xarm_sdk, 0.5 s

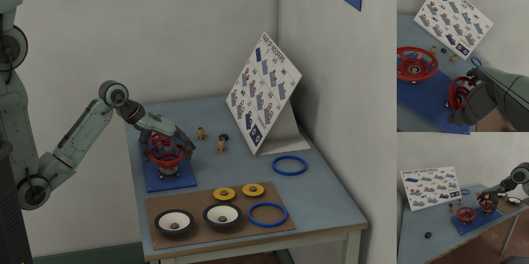R 419 -225 70, 0 0 -100, 58 -81 0, 114, tips 26 10 151, 31 153 135, 5 133 150, -13 49 80. Base. Camera -947 -1022 999, 79 39 -48, 42 -91 -5
arm.set_servo_cartesian([418.9, -225.4, 69.7, -179.8, -0.2, 35.5])
arm.set_gripper_position(840)
arm.move_thumb(26.3, 9.7, 150.6)
arm.move_index(31.1, 152.6, 134.6)
arm.move_middle(4.5, 132.8, 149.8)
arm.move_ring(-13.4, 48.7, 79.8)
base.move(0.0, 0.0, 0.0)

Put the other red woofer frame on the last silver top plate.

arm.set_servo_cartesian([417.5, -225.4, 54.9, -179.4, -1.3, 35.5])
arm.set_gripper_position(727)
arm.move_thumb(25.6, 18.0, 150.5)
arm.move_middle(4.6, 125.3, 151.5)
arm.move_ring(-13.4, 48.7, 79.9)
base.move(0.3, 0.0, 0.0)
